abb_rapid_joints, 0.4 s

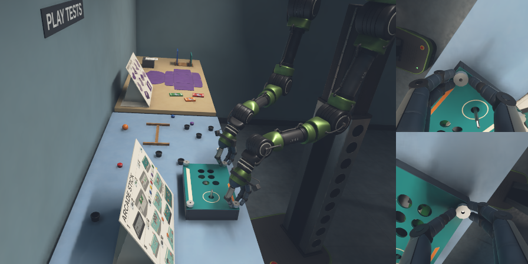R joints -33 8 78 -11 -46 -164, 507 35 81, 0 0 -100, -93 -36 0, 20, tips 0 -19 146, 12 18 147, -12 19 147. L joints 7 8 78 -10 -47 -164, 571 299 81, 0 0 -100, 95 33 0, 23, tips 0 20 145, 12 -21 147, -12 -19 146. Torso joints 844. Base. Camera 1041 1074 820, -31 -83 -46, -95 31 8
T_ROB_R: MoveAbsJ [-32.7,7.7,77.8,-10.5,-46.4,-163.7], vmax, fine, tool0;
T_ROB_R: g_MoveTo 20.4;
T_ROB_R: Set_thumb [0.0,-18.9,145.9];
T_ROB_R: Set_index [11.5,18.0,147.0];
T_ROB_R: Set_middle [-11.5,19.2,147.0];
T_ROB_L: MoveAbsJ [7.4,7.5,78.1,-10.3,-46.5,-163.9], vmax, fine, tool0;
T_ROB_L: g_MoveTo 22.9;
T_ROB_L: Set_thumb [0.0,20.3,145.3];
T_ROB_L: Set_index [11.5,-20.7,146.7];
T_ROB_L: Set_middle [-11.5,-18.9,146.3];
Set_torso [843.8];
Set_base [0.0,0.0,0.0];

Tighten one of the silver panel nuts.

T_ROB_R: MoveAbsJ [-37.5,11.9,72.3,-35.8,-63.4,-114.9], vmax, fine, tool0;
T_ROB_R: g_MoveTo 3.8;
T_ROB_R: Set_thumb [0.0,-10.8,142.2];
T_ROB_R: Set_index [11.5,12.6,144.2];
T_ROB_R: Set_middle [-11.5,13.8,144.8];
T_ROB_L: MoveAbsJ [2.5,11.7,72.7,-35.5,-63.5,-115.1], vmax, fine, tool0;
T_ROB_L: g_MoveTo 28.7;
T_ROB_L: Set_thumb [0.0,23.3,145.3];
T_ROB_L: Set_index [11.5,-22.3,146.7];
T_ROB_L: Set_middle [-11.5,-21.7,146.4];
